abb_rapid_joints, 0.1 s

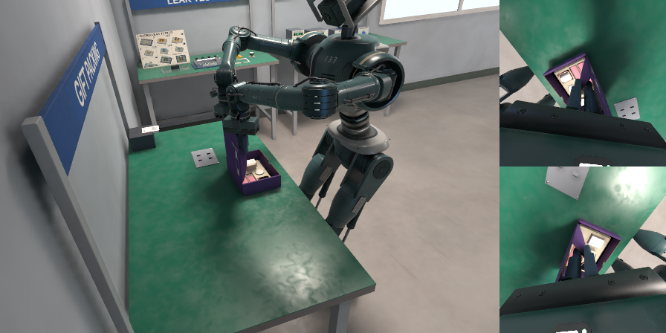R joints 107 21 -112 93 -74 75 119, 465 -66 179, -1 0 -100, -79 -61 1, 7. L joints 99 29 -102 97 97 -82 119, 464 97 175, -1 0 -100, 79 -61 -1, 7. Torso joints 409. Base. Camera 717 1051 718, -23 -82 -53, -95 31 -6
T_ROB_R: MoveAbsJ [107.0,21.3,-111.9,93.2,-73.8,74.5,118.9], vmax, fine, tool0;
T_ROB_R: g_MoveTo 7.0;
T_ROB_L: MoveAbsJ [98.8,29.0,-101.7,96.6,97.4,-82.0,118.7], vmax, fine, tool0;
T_ROB_L: g_MoveTo 7.0;
Set_torso [409.2];
Set_base [0.0,0.0,0.0];

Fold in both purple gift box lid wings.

T_ROB_R: MoveAbsJ [107.0,21.3,-112.0,93.1,-73.8,74.5,119.8], vmax, fine, tool0;
T_ROB_R: g_MoveTo 22.0;
T_ROB_L: MoveAbsJ [98.7,28.8,-101.5,96.2,97.4,-82.1,119.6], vmax, fine, tool0;
T_ROB_L: g_MoveTo 22.0;
Set_base [-0.1,0.0,0.0];
